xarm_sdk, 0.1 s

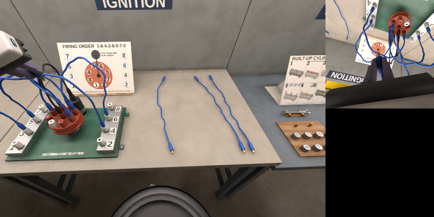R 602 339 400, 65 2 -76, -39 87 -31, 15. Base. Head -2 47. Camera 250 -2 624, 68 -2 -73, -3 -100 0
arm.set_servo_cartesian([602.4, 338.6, 400.4, -157.8, 34.6, -142.7])
arm.set_gripper_position(116)
base.move(0.0, 0.0, 0.0)
head.move(-1.7, 47.0)

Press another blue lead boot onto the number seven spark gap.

arm.set_servo_cartesian([569.0, 383.9, 408.8, -155.3, 36.0, -147.1])
arm.set_gripper_position(0)
